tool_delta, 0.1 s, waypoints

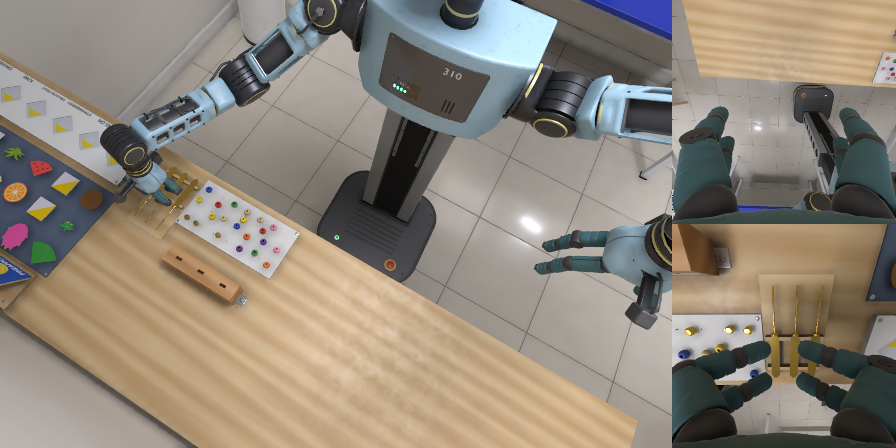R -384 991 471, -1 100 0, -87 -1 50, 22, tips 19 -19 109, 19 20 109, -19 20 109, -19 -20 109. L 387 550 149, 0 100 0, -89 0 46, 112, tips 19 66 131, 19 -66 131, -19 -66 131, -19 66 131. Base. Camera 1078, 6 93 37, 100 -6 0

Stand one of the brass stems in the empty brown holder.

R500500504500500500492t500502499i500496498m500496498r500504498 L500500500 B500500500
